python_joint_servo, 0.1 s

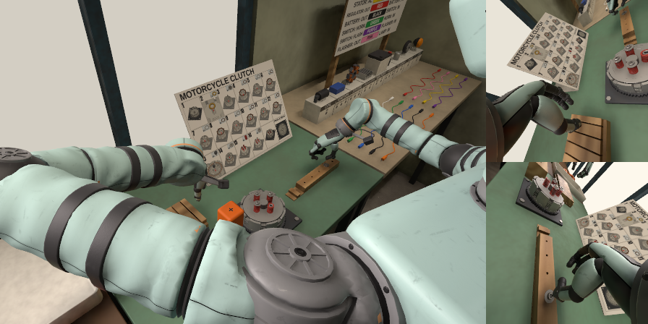R joints 36 43 -22 72 -123 85 95, 525 -274 63, 0 1 -100, 36 93 1, 14, tips 14 21 91, 14 58 92, 6 36 62. L joints 84 68 -98 118 58 -47 77, 470 168 151, 0 0 -100, -89 46 0, 28, tips 13 -19 104, 20 -59 106, 6 -59 105. Torso joints 301. Base. Camera -42 341 709, 66 -37 -65, -45 -89 6
right.servo_j([0.634, 0.748, -0.389, 1.256, -2.148, 1.490, 1.662])
right.gripper.move(0.014)
right.move_thumb(0.014, 0.021, 0.091)
right.move_index(0.014, 0.058, 0.092)
right.move_middle(0.006, 0.036, 0.062)
left.servo_j([1.463, 1.190, -1.704, 2.063, 1.008, -0.813, 1.344])
left.gripper.move(0.028)
left.move_thumb(0.013, -0.019, 0.104)
left.move_index(0.020, -0.059, 0.106)
left.move_middle(0.006, -0.059, 0.105)
torso.move(0.301)
base.move(0.000, 0.000, 0.000)

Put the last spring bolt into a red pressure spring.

right.servo_j([0.624, 0.757, -0.381, 1.193, -2.127, 1.471, 1.610])
left.servo_j([1.463, 1.190, -1.704, 2.062, 1.009, -0.811, 1.343])
left.move_thumb(0.013, -0.018, 0.104)
left.move_middle(0.006, -0.060, 0.105)
